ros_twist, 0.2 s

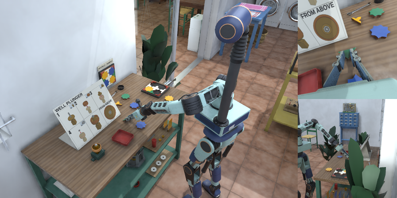R 456 433 33, 70 21 -68, 27 -96 -1, 21. Base. Camera -627 1073 1153, 64 -48 -61, -60 -80 0

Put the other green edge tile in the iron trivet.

twist: {linear: {x: 0.028, y: -0.054, z: 0.087}, angular: {x: 0.00, y: 0.00, z: -0.09}}
gripper: {position: 0.000}
cmd_vel: {linear: {x: 0.000, y: 0.000}, angular: {z: 0.00}}
